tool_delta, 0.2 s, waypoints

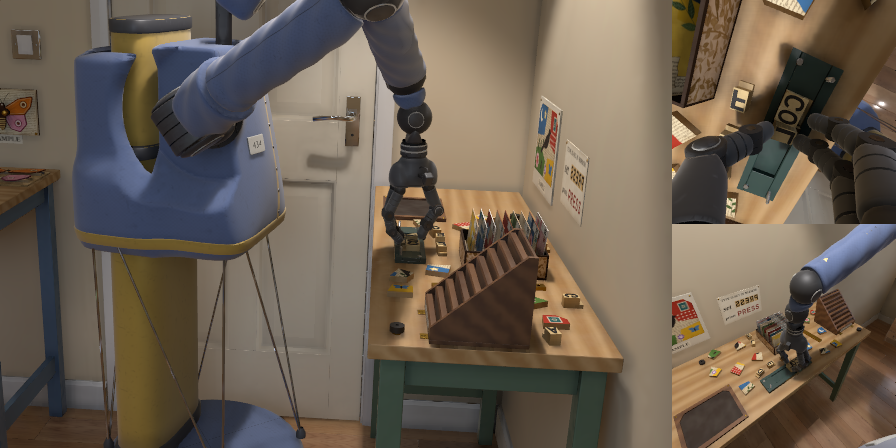R 193 549 1836, 4 100 2, -96 4 -28, 31, tips 0 -24 176, 15 38 178, -15 22 180. Base. Camera 1414, 1 28 96, 100 -3 0

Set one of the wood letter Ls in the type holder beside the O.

R501497504490497500486t500502499i500500500m500494498 B500500500
